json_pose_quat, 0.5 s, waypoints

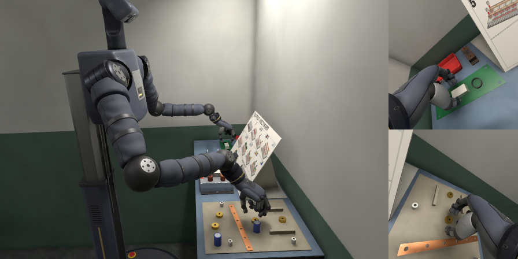R 542 -256 896, -1 0 -100, 95 -30 -1, 37, tips 15 21 124, 24 72 126, 7 73 125, -10 40 66, -22 39 59. L 516 432 898, 0 0 -100, -100 -3 0, 36, tips 15 -21 125, 24 -73 125, 6 -73 125, -10 -40 66, -22 -39 60. Base. Camera 369 -1039 1475, -3 95 -32, 100 2 -4
{"right": {"position": [0.542, -0.256, 0.896], "rotation": [0.002, -0.805, -0.593, 0.002], "gripper": 0.037, "thumb": [0.015, 0.021, 0.124], "index": [0.024, 0.072, 0.126], "middle": [0.007, 0.073, 0.125], "ring": [-0.010, 0.040, 0.066], "little": [-0.022, 0.039, 0.059]}, "left": {"position": [0.516, 0.432, 0.898], "rotation": [0.001, -0.717, 0.697, -0.001], "gripper": 0.036, "thumb": [0.015, -0.021, 0.125], "index": [0.024, -0.073, 0.125], "middle": [0.006, -0.073, 0.125], "ring": [-0.010, -0.040, 0.066], "little": [-0.022, -0.039, 0.060]}, "base": [0.000, 0.000, 0.000]}

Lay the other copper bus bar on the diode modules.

{"right": {"position": [0.547, -0.264, 0.890], "rotation": [-0.001, -0.806, -0.592, 0.002], "middle": [0.007, 0.072, 0.125], "little": [-0.021, 0.039, 0.059]}, "left": {"position": [0.515, 0.433, 0.898], "middle": [0.006, -0.072, 0.125], "ring": [-0.010, -0.041, 0.065], "little": [-0.021, -0.039, 0.059]}}
